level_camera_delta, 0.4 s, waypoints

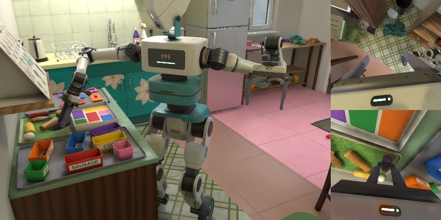R -553 621 1319, -40 87 -29, 58 0 -82, 38. L 415 454 1123, -11 97 -24, -91 0 42, 128. Base. Camera 675, -1 39 92, 100 2 0

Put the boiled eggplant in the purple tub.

R560440480500501500499 L499500499500500500500 B500500500
